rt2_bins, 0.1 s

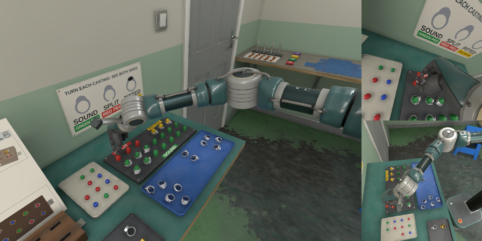R 764 -104 65, 6 15 -99, 89 -45 -1, 9, tips 15 30 124, 15 66 125, 6 43 72, -9 41 64, -22 40 57. Base. Camera 322 292 550, 35 -76 -55, -90 -43 1

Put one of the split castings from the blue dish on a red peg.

0 128 128 127 128 128 128 255 128 128 128 128 128 128 128 128 128 128 128 128 128 128 128 128 128 128
